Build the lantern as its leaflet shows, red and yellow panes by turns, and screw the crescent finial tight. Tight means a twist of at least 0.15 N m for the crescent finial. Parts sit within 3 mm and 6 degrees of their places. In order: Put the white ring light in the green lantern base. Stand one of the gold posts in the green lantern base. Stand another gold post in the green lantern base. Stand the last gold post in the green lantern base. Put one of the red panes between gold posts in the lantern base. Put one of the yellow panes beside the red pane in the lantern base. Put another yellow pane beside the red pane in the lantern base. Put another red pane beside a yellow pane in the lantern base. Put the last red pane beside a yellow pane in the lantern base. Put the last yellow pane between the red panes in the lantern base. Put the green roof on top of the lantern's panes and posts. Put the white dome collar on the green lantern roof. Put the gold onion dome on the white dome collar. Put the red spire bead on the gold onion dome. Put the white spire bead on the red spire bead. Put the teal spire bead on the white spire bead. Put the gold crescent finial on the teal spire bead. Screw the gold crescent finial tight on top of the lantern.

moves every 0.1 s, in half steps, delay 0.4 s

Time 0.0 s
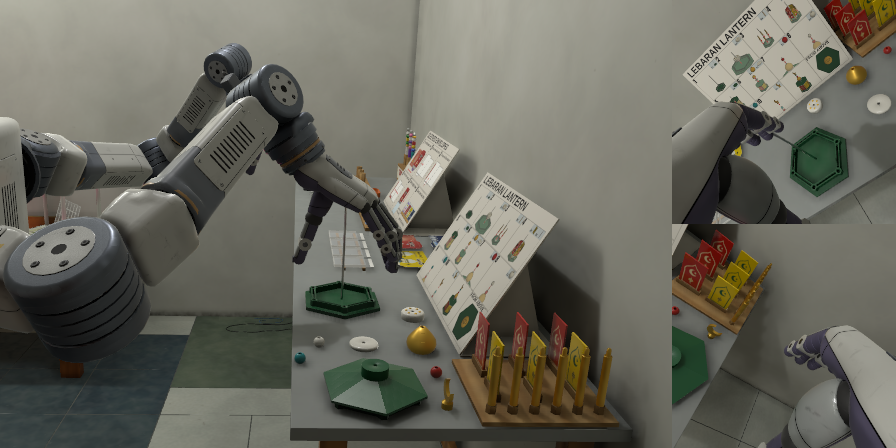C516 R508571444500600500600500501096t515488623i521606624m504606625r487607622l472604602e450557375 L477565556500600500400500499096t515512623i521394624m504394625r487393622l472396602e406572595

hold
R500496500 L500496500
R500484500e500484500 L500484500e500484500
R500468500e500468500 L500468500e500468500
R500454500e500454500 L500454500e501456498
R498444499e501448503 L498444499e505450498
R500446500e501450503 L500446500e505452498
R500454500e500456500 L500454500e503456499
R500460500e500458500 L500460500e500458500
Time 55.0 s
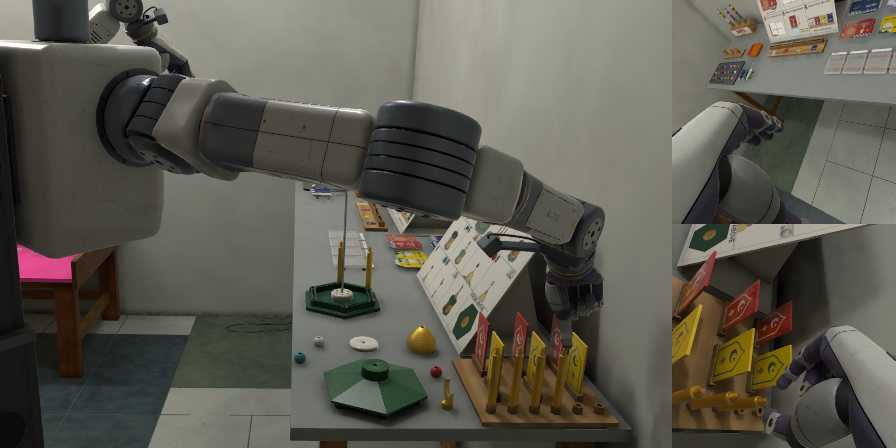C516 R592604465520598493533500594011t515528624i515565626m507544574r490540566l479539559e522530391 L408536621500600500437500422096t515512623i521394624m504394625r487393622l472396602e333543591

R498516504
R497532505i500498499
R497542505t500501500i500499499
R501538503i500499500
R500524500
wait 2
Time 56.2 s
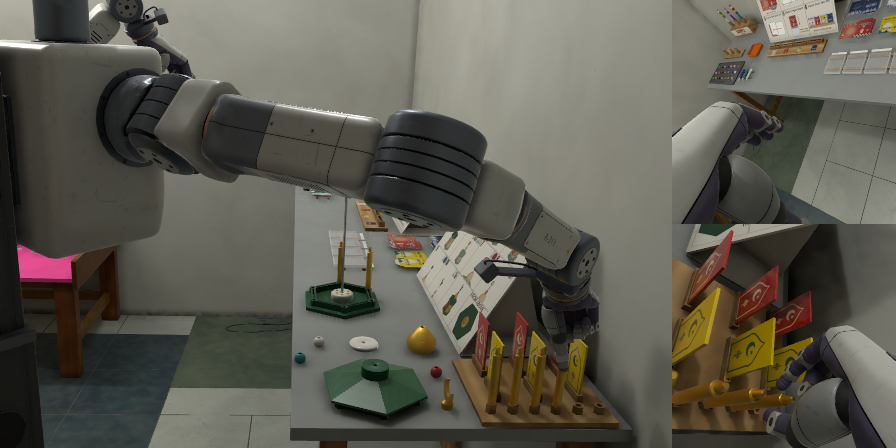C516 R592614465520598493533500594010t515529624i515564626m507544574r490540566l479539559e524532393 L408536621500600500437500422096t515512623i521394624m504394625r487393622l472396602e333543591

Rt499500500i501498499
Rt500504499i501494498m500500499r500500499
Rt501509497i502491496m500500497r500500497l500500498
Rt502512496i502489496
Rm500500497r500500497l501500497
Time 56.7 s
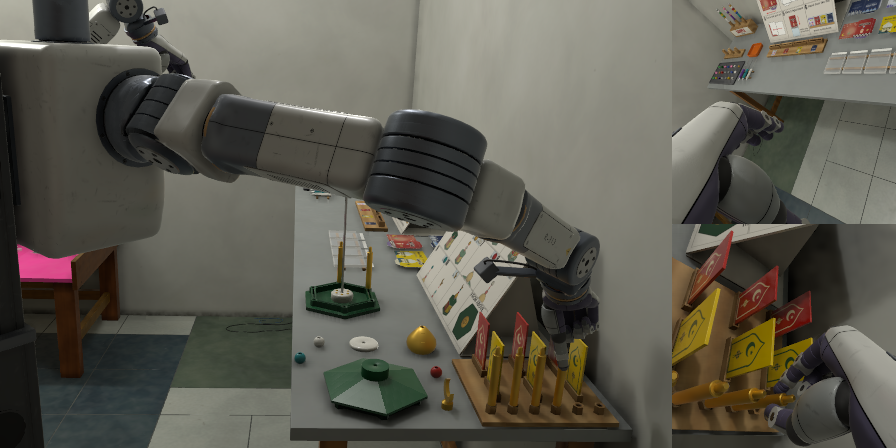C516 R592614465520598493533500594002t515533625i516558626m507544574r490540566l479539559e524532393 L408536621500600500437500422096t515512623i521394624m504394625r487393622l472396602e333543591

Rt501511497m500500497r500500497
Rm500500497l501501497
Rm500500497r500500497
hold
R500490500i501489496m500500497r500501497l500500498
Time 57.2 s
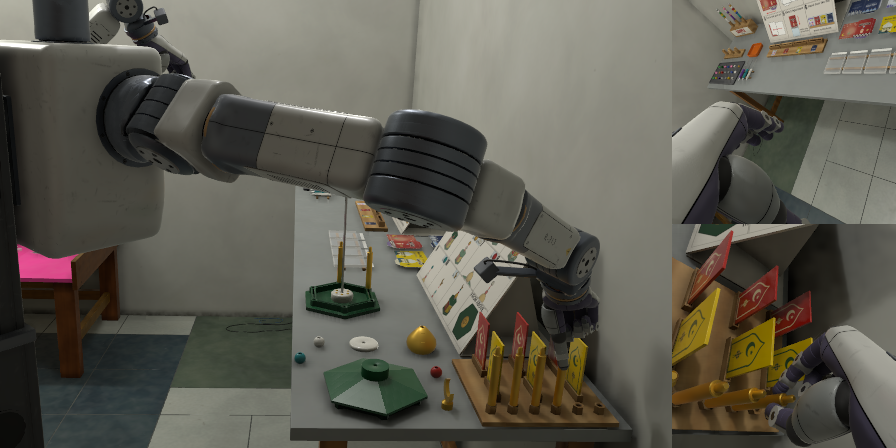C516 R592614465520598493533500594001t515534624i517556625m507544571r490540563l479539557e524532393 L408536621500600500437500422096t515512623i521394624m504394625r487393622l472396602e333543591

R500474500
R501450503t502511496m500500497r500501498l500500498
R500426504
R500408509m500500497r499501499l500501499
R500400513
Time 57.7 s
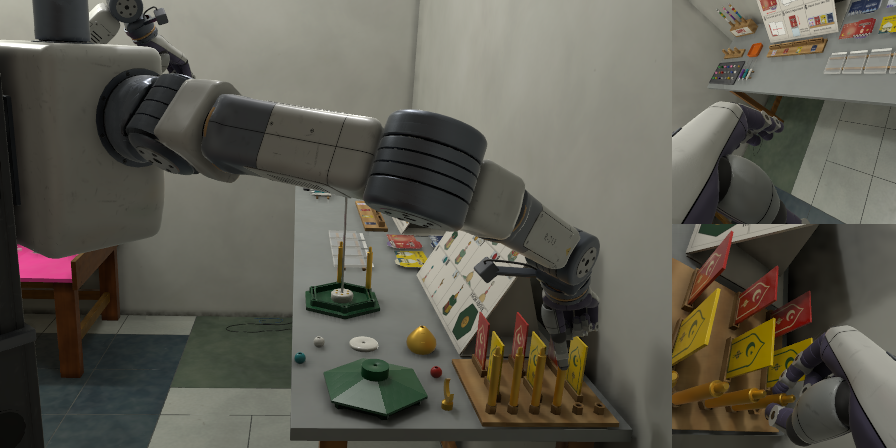C516 R592613465520598493533500594001t515534624i517556625m507544567r490540559l479540554e524532393 L408536621500600500437500422096t515512623i521394624m504394625r487393622l472396602e333543591

R495410522
R486430535m500501499r500501499l500501499
R474458552
R464478571
R454494586
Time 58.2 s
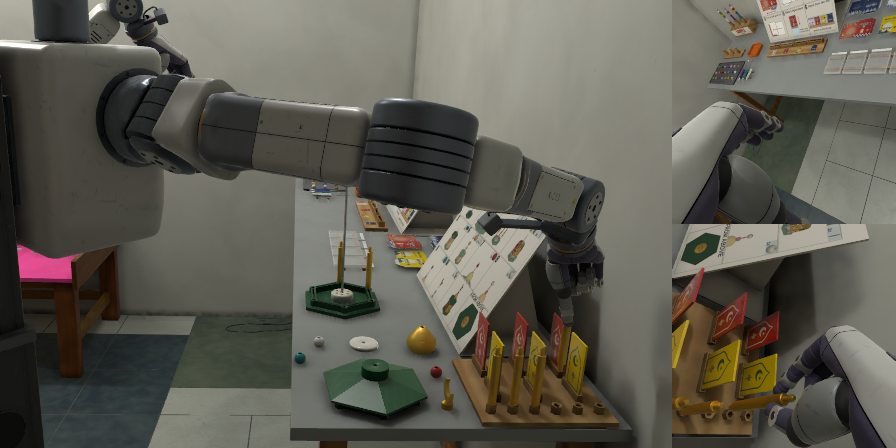C516 R592594467520598493533500594001t516534624i516556625m507544563r490542557l479540552e522528390 L408536621500600500437500422096t515512623i521394624m504394625r487393622l472396602e333543591

R447502594
R443506597
R443506599e532526551
R444508599e533520561
R445506598e532522567
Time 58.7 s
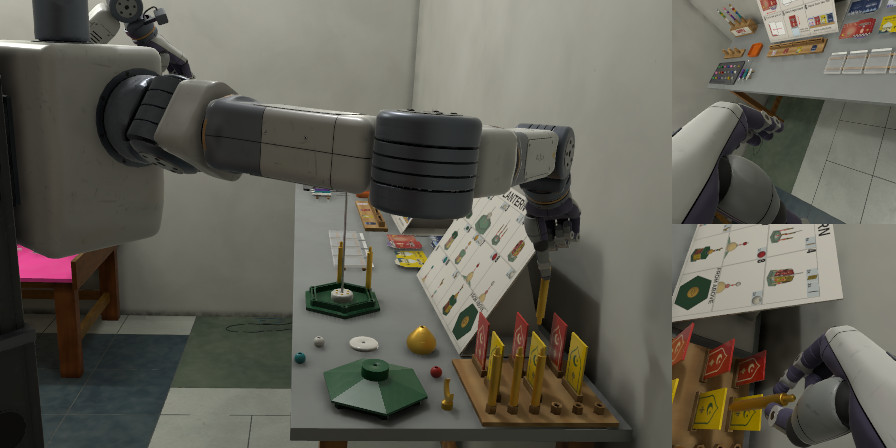C516 R585584482520598493533500594001t516534624i516556625m507545562r490542556l478541551e525531394 L408536621500600500437500422096t515512623i521394624m504394625r487393622l472396602e333543591

R444508597
R442508600
R444506599
R444506599
R443510597
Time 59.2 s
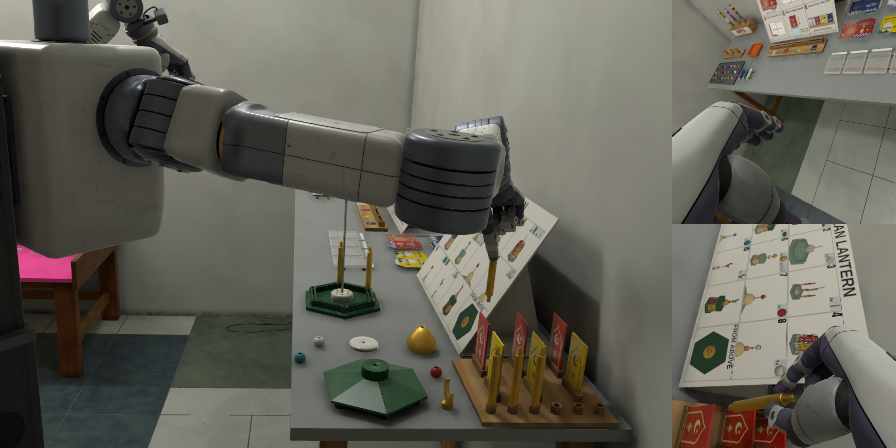C516 R571585507520598493533500594001t516534624i516556625m507545562r490542556l478541551e532537408 L408536621500600500437500422096t515512623i521394624m504394625r487393622l472396602e333544591

R440514595
R435522588
R430534580
R425544571
R424550566e487530575
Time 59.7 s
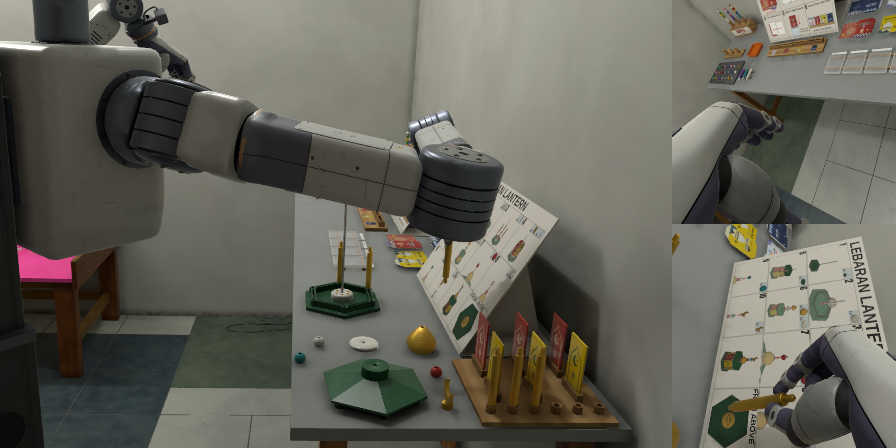C516 R556587532520598493533500594001t516534624i516556625m507545562r490542556l478541551e538545430 L408536621499600500437500422096t515512623i521394624m504394625r487393622l472396602e333544591

R426552562e484530568
R429552557e480530567
R442550544
R464544528
R486532513
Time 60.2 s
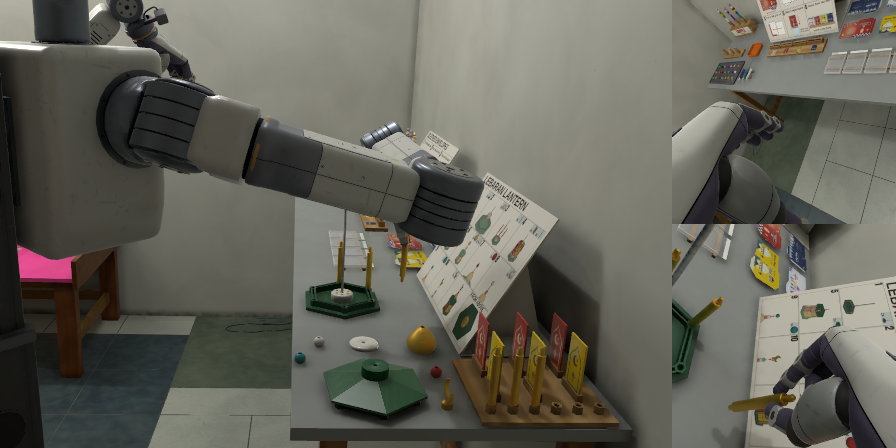C516 R538596552519598493533500594001t516534624i516556625m507545562r490542556l478541551e537553451 L408536621499600500437500422096t515512623i521394624m504394625r487393622l472396602e333544591

R495518504
hold
hold
hold
R501500498503500499500
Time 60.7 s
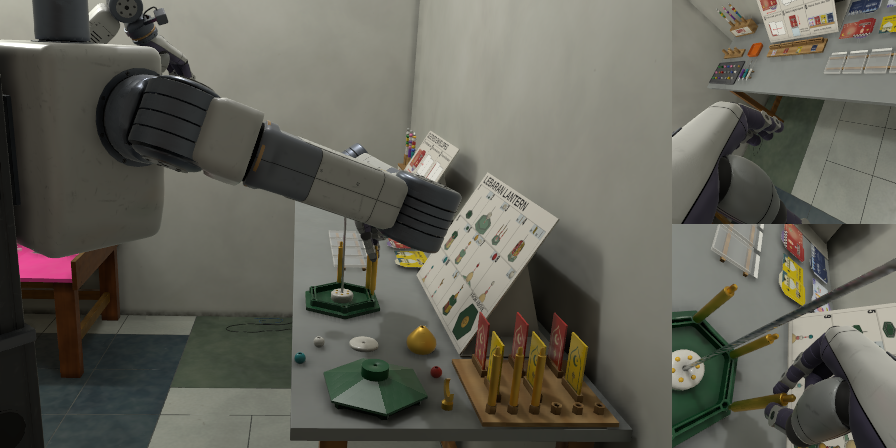C516 R526608562520598493533500594001t516534624i516556625m507545562r490542556l478541551e533560462 L408536621500600500437500422096t515512623i521394624m504394625r487393622l472396602e333543591

R501504498504500497500
R498508499504500497500
R497510501504500497500
R500510500
R500512500
R500510500
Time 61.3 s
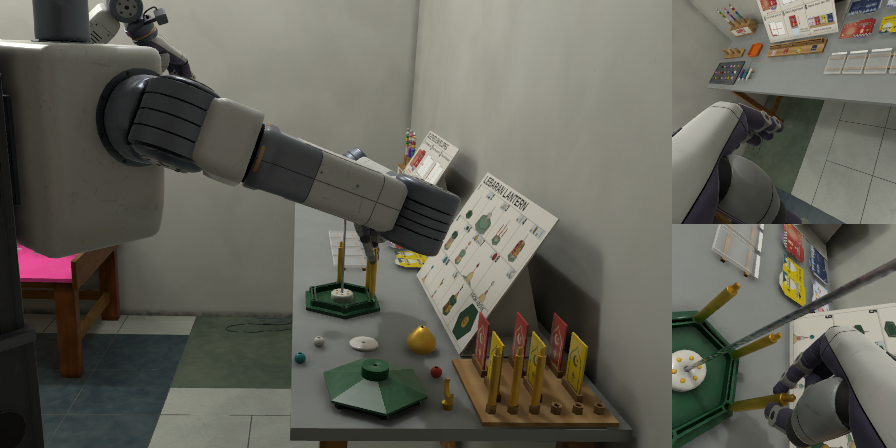C516 R526609562520598494533499594001t516534624i516556625m507545562r490542556l478541551e533560462 L408536621500600500437500422096t515512623i521394624m504394625r487393622l472396602e333543591

R500510500
R500510500
R500510500
R500508500
hold
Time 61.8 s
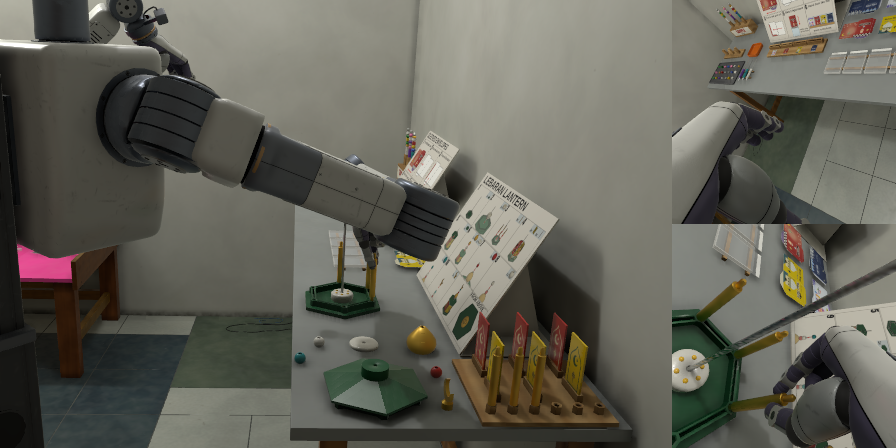C516 R526612562521598496533497594001t516534624i516556625m507545562r490542556l478541551e532562461 L408536621500600500437500422096t515512623i521394624m504394625r487393622l472396602e333543591

hold
hold
Rt501506499i501495499
Rt499500500i500499500
Rt500498500i500502500
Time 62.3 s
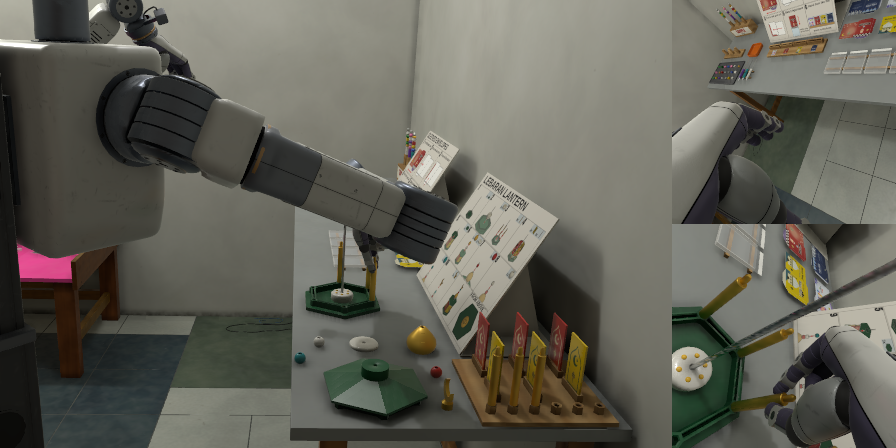C516 R526614562522598496533497594001t516534624i516556625m507545562r490542556l478541551e532563461 L408536621500600500437500422096t515512623i521394624m504394625r487393622l472396602e333543591

Rt500496500i499504500
Rt500494500i499508500m500500502r500499502l500499501
Rm500499507r500497503l501497503
Rt500498500m500499505r500498506l501498505
Rm499499507
Rm499501504r500500503
Rr500500502l500501503
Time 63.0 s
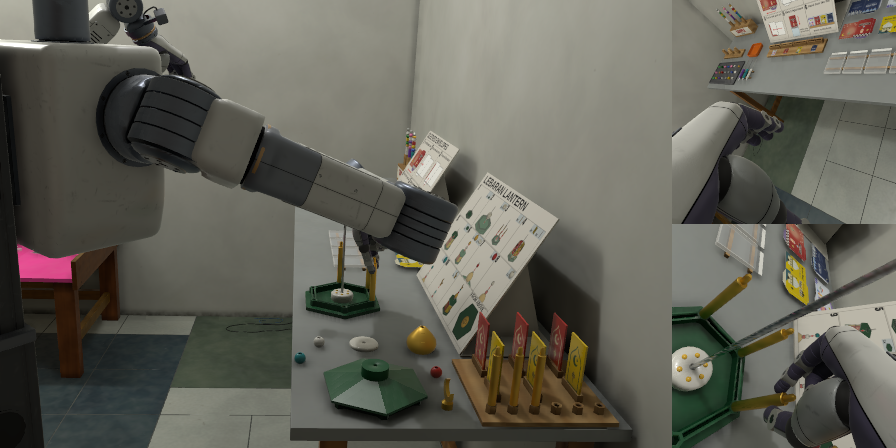C516 R526614562522598496533497594008t516530624i515561626m507545563r490542556l478541551e532563461 L408536621500600500437500422096t515512623i521394624m504394625r487393622l472396602e333543591

Rm500500502r500500502
Rm500500502r500500502l500500503
Rr500500502
Rm500500502r500500502
hold
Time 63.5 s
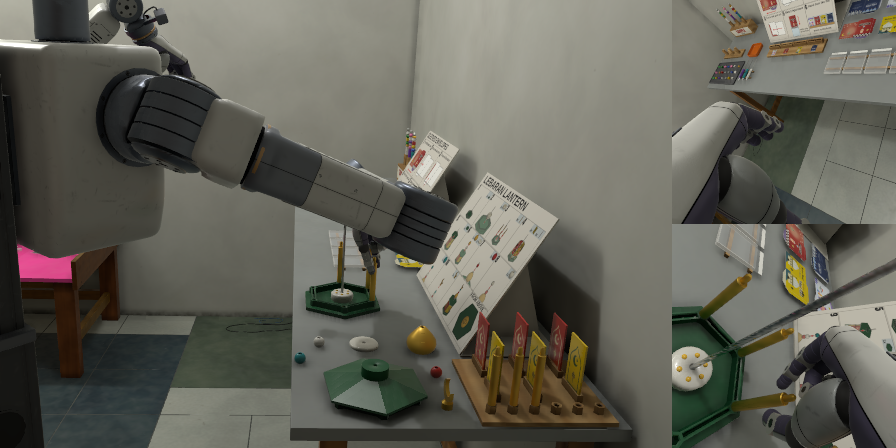C516 R526614562522598496533497594012t515528624i515566626m506544571r490540562l479539556e532563461 L408536621500600500437500422096t515512623i521394624m504394625r487393622l472396602e333543591

R500496500
R500476500
R500456500
R503450495500498500500
R509454484500496500500
R524468463500492500500
R538478438500486500500e521470427
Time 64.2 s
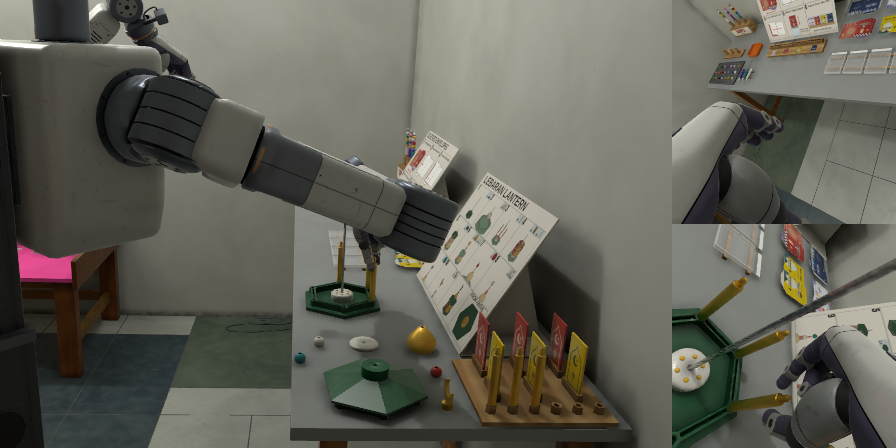C516 R526611562521598496533497594012t515528624i515566626m506544574r490540566l479539559e532562461 L408536621500600500437500422096t515512623i521394624m504394625r487393622l472396602e333543591

R551482418499482502500e522462400
R559480407497478501500
R560482405497478501500
R559484402499478502500
R556488403499478502500
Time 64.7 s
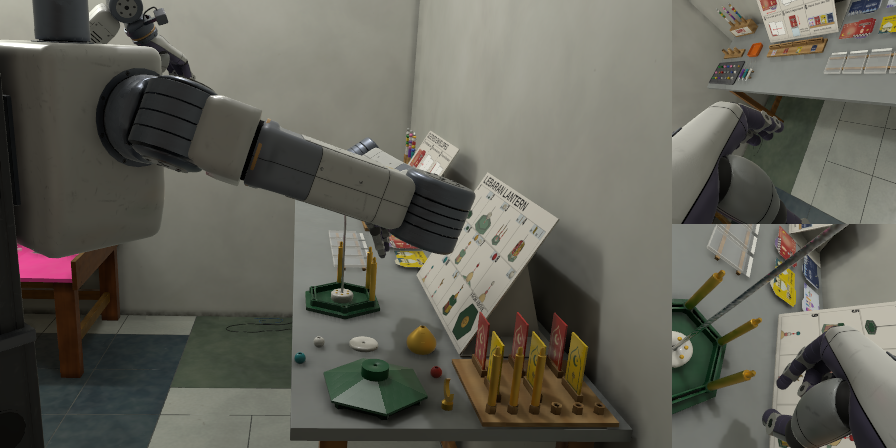C516 R532602553522597498526497597012t515528624i515566626m506544574r490540566l479539559e536557453 L408536621500600500437500422096t515512623i521394624m504394625r487393622l472396602e333543591

R557492401500480500500
R556498401500480500500
R558502397497480501500
R556502401497480501500
R556502401499480502500
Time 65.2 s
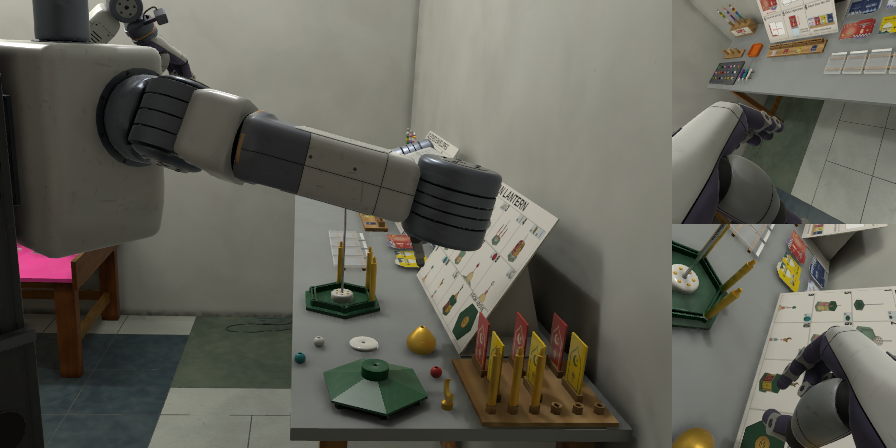C516 R545598531522598500508498600012t515528624i515566626m506544574r490540566l479539559e537546424 L408536621500600500437500422096t515512623i521394624m504394625r487393622l472396602e333543591

R556504401499480502500
R556506401497480501500
R557510401498480499500
R559512402500480500500
R560512401499482502500
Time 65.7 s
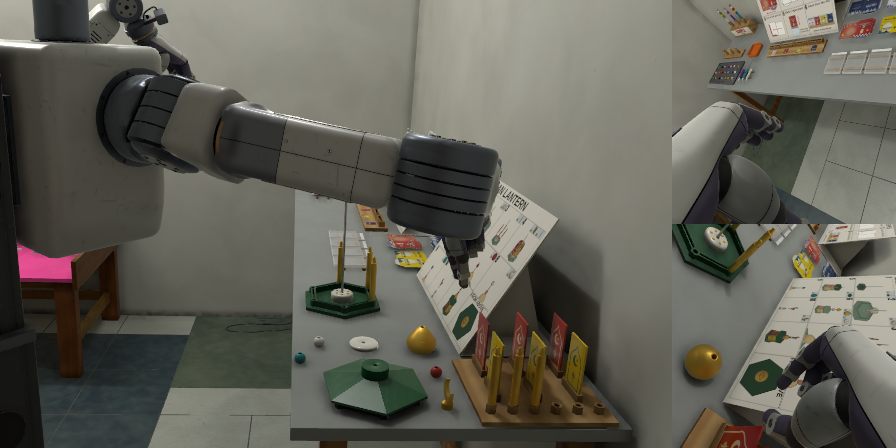C516 R561598503521598504489499599012t515528624i515566626m506544574r490540566l479539559e530537403 L408536621500600500437500422096t515512623i521394624m504394625r487393622l472396602e333543591

R558512404497482501500
R553514415498484499500
R545516429498486499500
R531522451500490500500
R516526475
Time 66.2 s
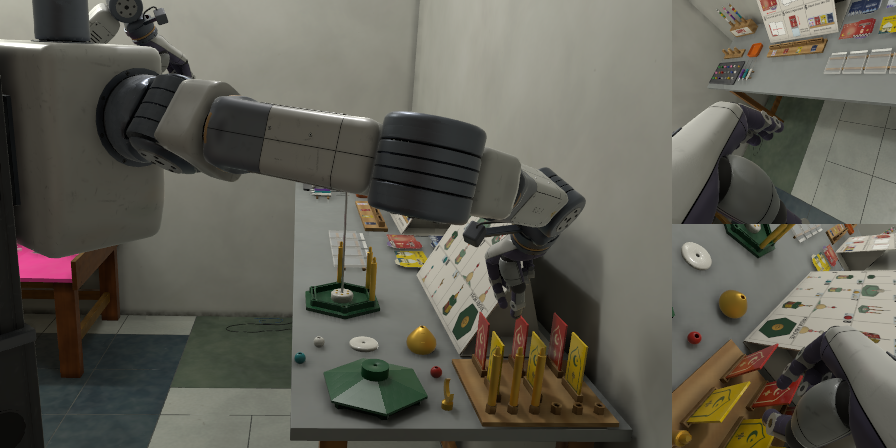C516 R576600478520598506473499596012t515528624i515566626m506544574r490540566l479539559e525532394 L408536621500600500437500422096t515512623i521394624m504394625r487393622l472396602e333543591

R505520491
hold
R500500500498500499500
hold
hold
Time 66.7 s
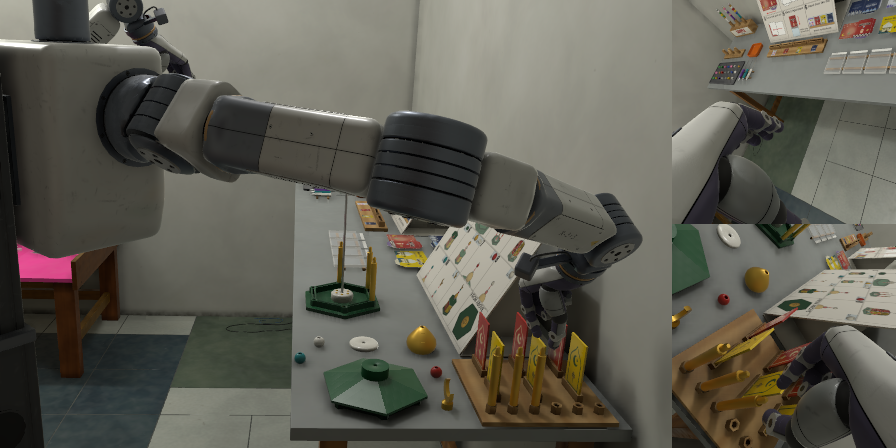C516 R584605464519598508465499594012t515528624i515566626m506544574r490540566l479539559e524532394 L408536621500600500437500422096t515512623i521394624m504394625r487393622l472396602e333543591

R498518504
R495534504t500499500i500498499
R496542503499498502500t500504499i501494498m500500499r500500499
R500536500t500501501i500499500m500499500r500501500
R500524500t500503500i500497500
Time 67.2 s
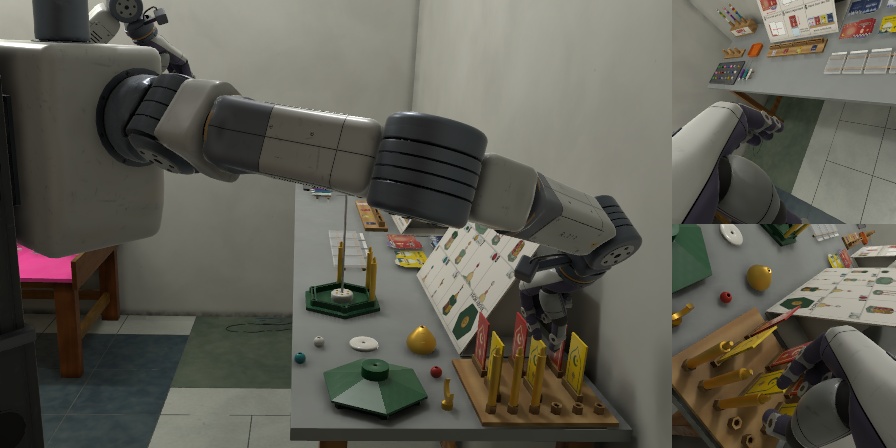C516 R584606464520598507465500594012t515528624i515566626m506544574r490540566l479539559e525532394 L408536621500600500437500422096t515512623i521394624m504394625r487393622l472396602e333543591

Rt500506499i500494499m500500498r500501498l500500498
R500500500t499500500i500501500m500500501r500500501l501500500
Rt499503501i500497501l500500501
hold
Rt500504500i500496500
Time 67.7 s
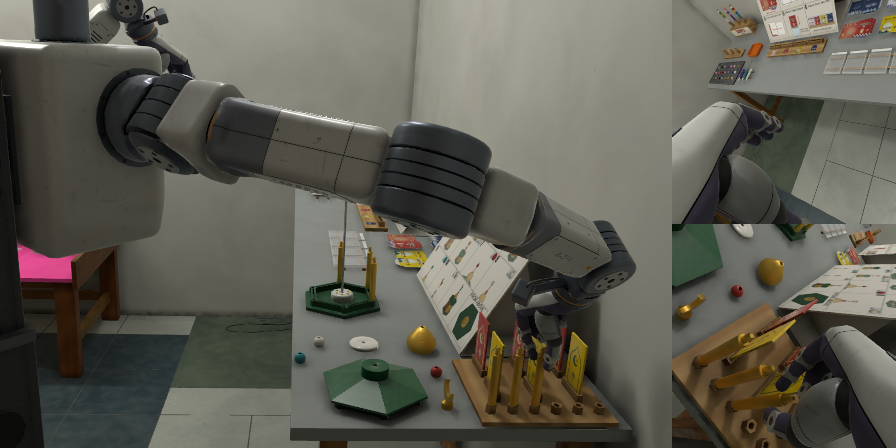C516 R584614465519598507464500593007t516530624i515562625m506543574r490541566l479539559e526535396 L409536621500600500437500422096t515512623i521394624m504394625r487393622l472396602e333543591

Rt500506500i501493500
Rt501504499i501496499
Rt501507498i501492497m500500498r500500498l501500498
Rt501512496i502488495m500500497r500500497
Rt501513495i502488495m500500497l501500497
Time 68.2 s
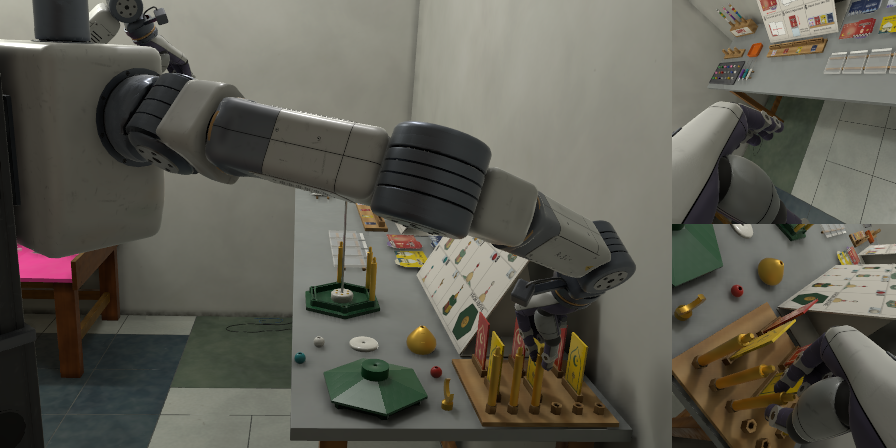C516 R584614465519598507464500593002t515534625i516558626m506543575r490541566l478539560e526535396 L408536621500600500437500422096t515512623i521394624m504394625r487393622l472396602e333543591

Rm500500497r500500497l501500497
Rt502512496m500500497r500500497
R500490500m500500497r500500497l500500498
R500472500m500500497r500500497l500500498
R497456510
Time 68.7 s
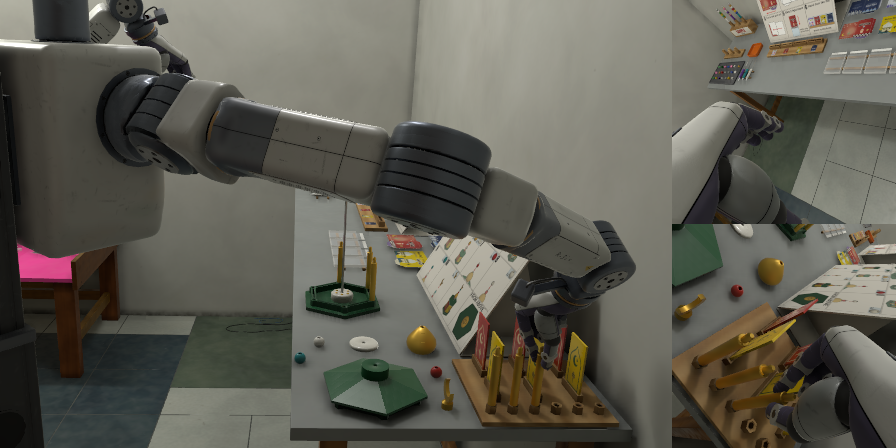C516 R584614465519598507464500593000t515535624i516557626m506543572r490540564l479539557e526535396 L408536621500600500437500422096t515512623i521394624m504394625r487393622l472396602e333543591

R491452525m500500497r500500497l500501498
R482448547
R477438565m500500497r500501498l500501498
R474428579
R472424582
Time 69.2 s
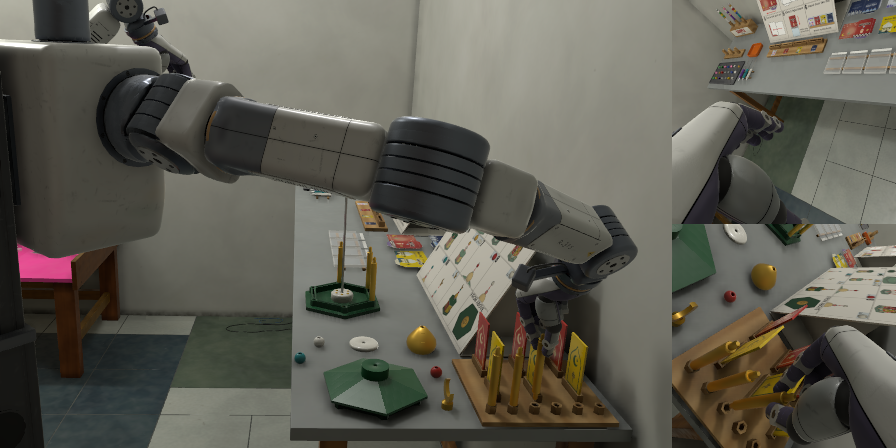C516 R583608466519598507464500593000t515535624i516557625m507544568r490540560l479539554e525534395 L408536621500600500437500422096t515512623i521394624m504394625r487393622l472396602e333543591

R462430584m500501498r499501499l500501499
R450444584
R435466583e514502521
R423488576r500501499
R411506573
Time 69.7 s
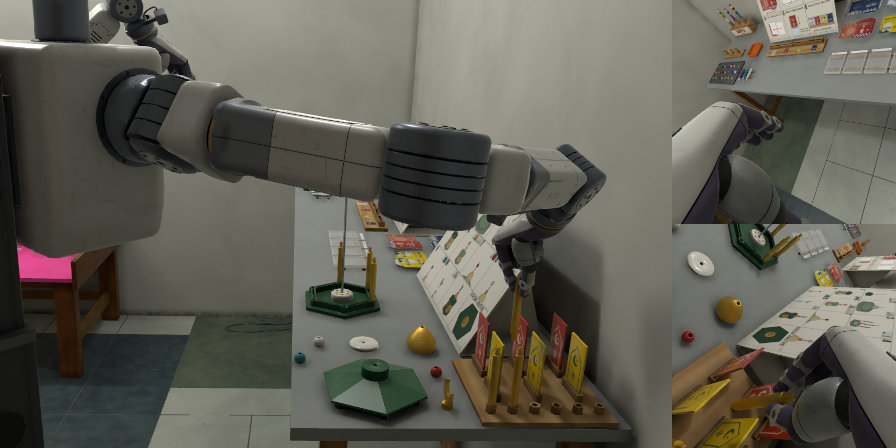C516 R577591484519598507464500593000t515535624i516557625m507544564r491541557l479541552e527534397 L408536621500600500437500422096t515512623i521394624m504394625r487393622l472396602e333543591

R406514570502500501500
R406516570
R407516568e517512536
R406518570
R409514569
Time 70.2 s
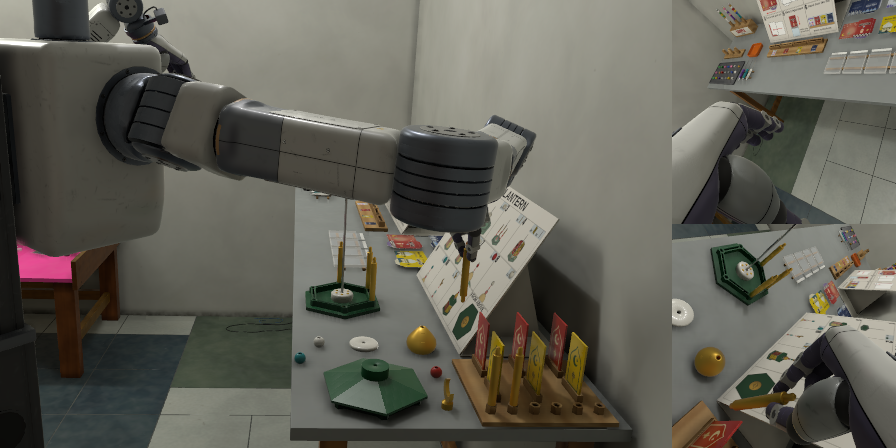C516 R560585502519598507464501593001t515535624i516557625m507545563r490542556l478542551e530535403 L408536621500600500437500422096t515512623i521394624m504394625r487393622l472396602e333543590

R406516570
R407516568
R407516568
R407516568
R406516570e510528592
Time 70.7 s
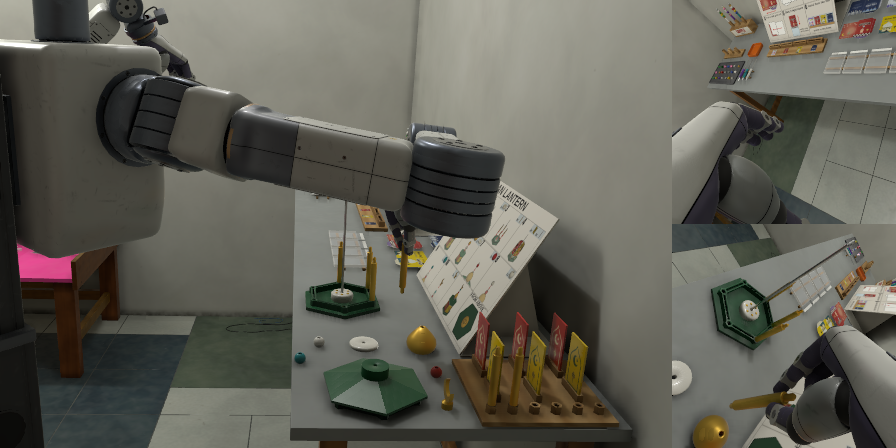C516 R534590521519598507464500593001t515535624i516557625m507545563r490542556l478542551e534540413 L408536621500600500437500422096t515512623i521394624m504394625r487393622l472396602e333543591

R408516571e504526602
R418518576
R430524587
R448528597
R467532605
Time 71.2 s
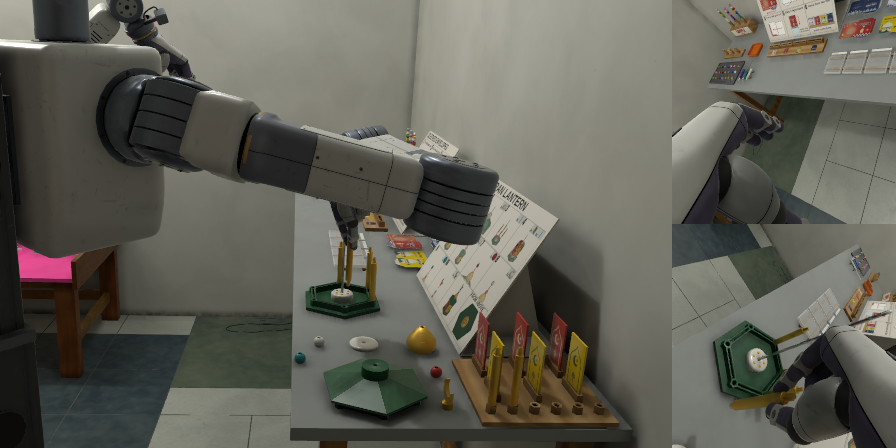C516 R510594539519598507464500593001t515535624i516557625m507545563r490542556l478542551e538547434 L408536621499600500437500422096t515512623i521394624m504394625r487393622l472396602e333543591

R478534604501500498500
R486532597
R490532578
R495534547
R499530522
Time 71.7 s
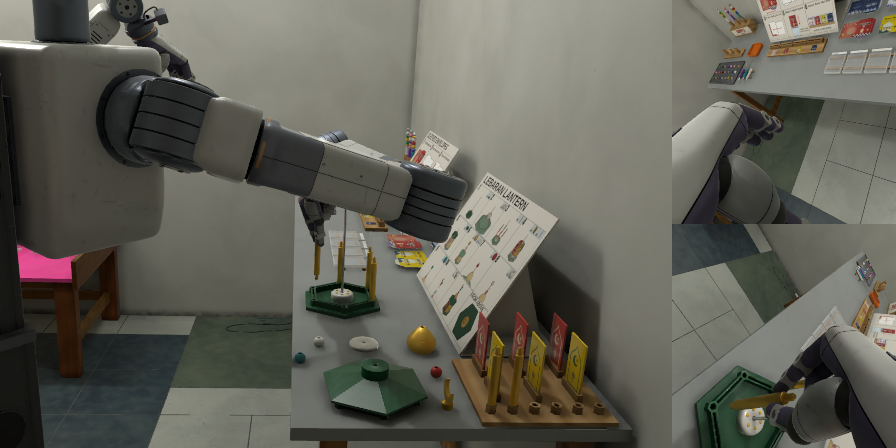C516 R497600560519598507464500593001t515535624i516557625m507545563r490542556l478542551e535555462 L408536621499600500437500422096t515512623i521394624m504394625r487393622l472396602e333544591

hold
hold
R501500498
hold
hold
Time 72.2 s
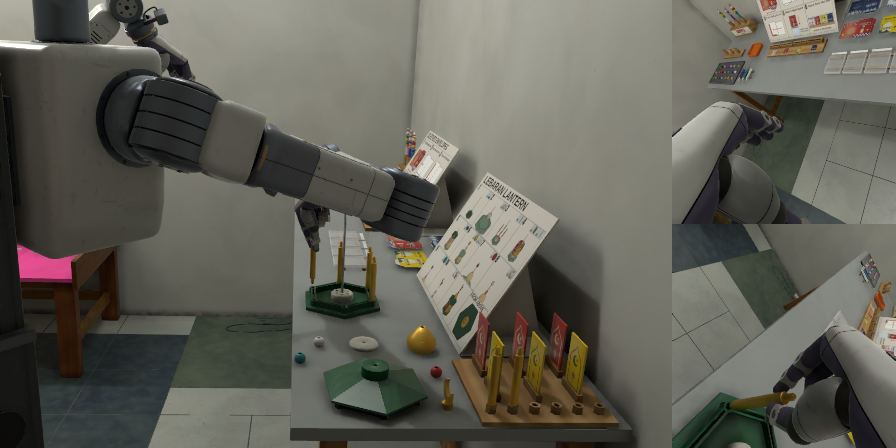C516 R494609577519598507464500593001t515535624i516557625m507545563r490542556l478542551e528560476 L408536621500600500437500422096t515512623i521394624m504394625r487393622l472396602e333544591

R503504499
R503508499502500501500
R504510500
R503510499502502501500
R502510501
R500510500502500501500
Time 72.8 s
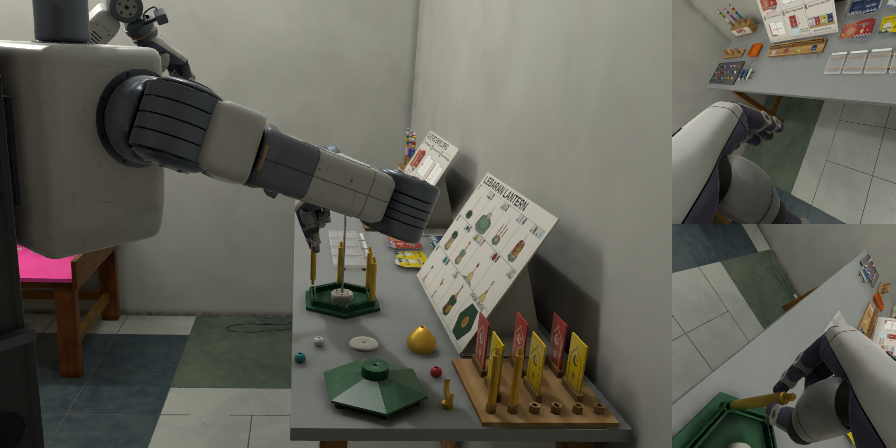C516 R494609577519598508464500593001t515535624i516557625m507545563r490542556l478542551e528560476 L408536621500600500437500422096t515512623i521394624m504394625r487393622l472396602e333544591

R500510500e500498500
R500512500
R500510500
R498510499
hold
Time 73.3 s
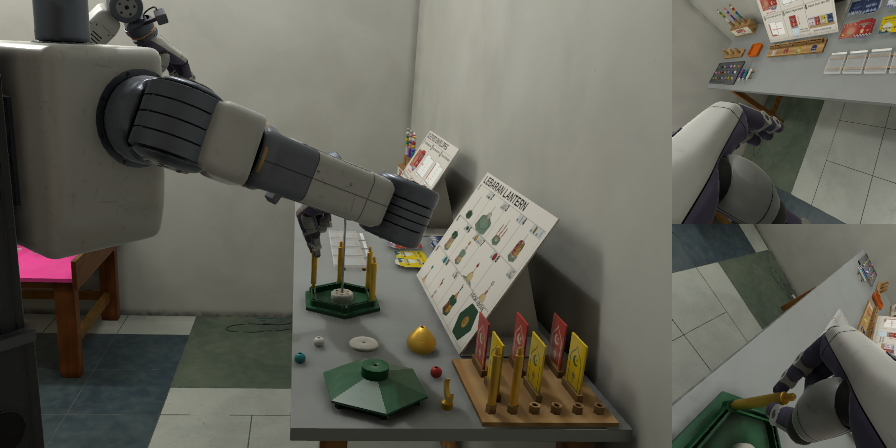C516 R495612577519598509465498594001t515535624i516557625m507545563r490542556l478542551e528562475 L408536621500600500437500422096t515512623i521394624m504394625r487393622l472396602e333544591

R500502500
hold
hold
Rt501506498i501494498
Rt501500500i500499500
Rt500498500i500502500
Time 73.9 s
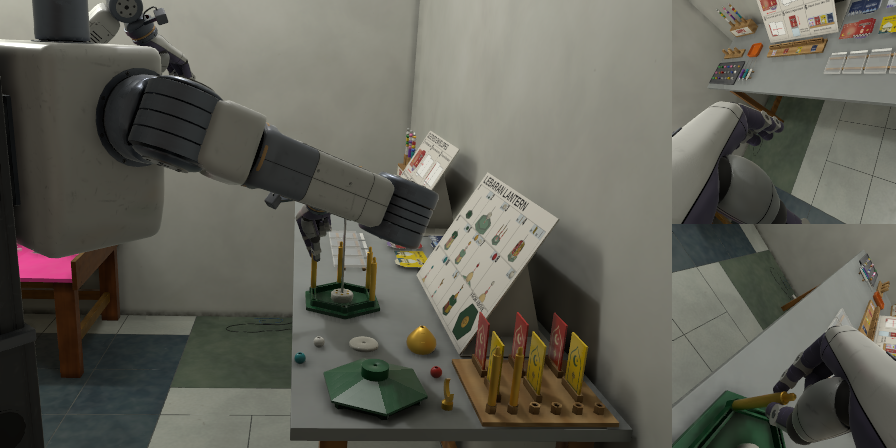C516 R495614577519598509465498594001t515535624i516557625m507545563r490542556l478542551e527562475 L408536621500600500437500422096t515512623i521394624m504394625r487393622l472396602e333543591

Rt500496500i499504500
Rt500494500i499508500m500500502r500499502l500499501
Rt500494500i499507500m500500504r500497503l500499504
Rt500497500m500499504r500498506l500499503
Ri500501500m500499507l501499505
Rm500500504r500500503l500500503
Rm499501504r500500502l500500503
Rm499500502r500500502l500500502
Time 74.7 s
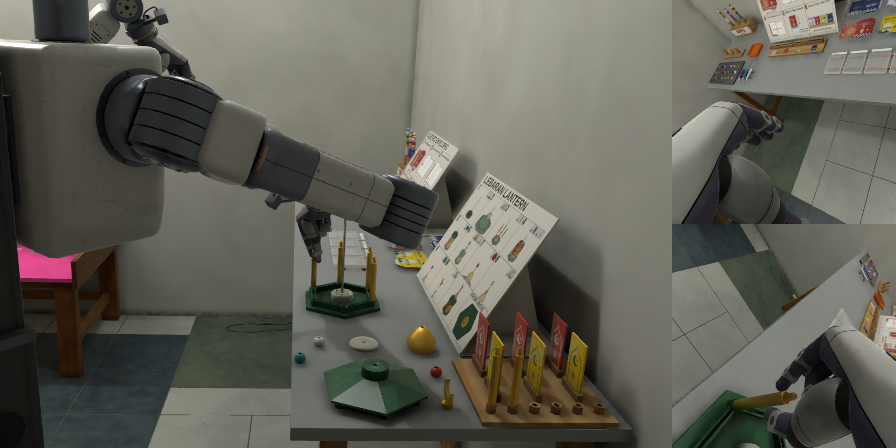C516 R495614577519598509465498594009t515530624i515563626m507545564r490542557l478541552e527562475 L408536621500600500437500422096t515512623i521394624m504394625r487393622l472396602e333543591

Rm500500502r500500502
Rm500500502r500500502
Rm500500502r500500502l501500501
hold
R500496500l500499501
R500478500l500499501
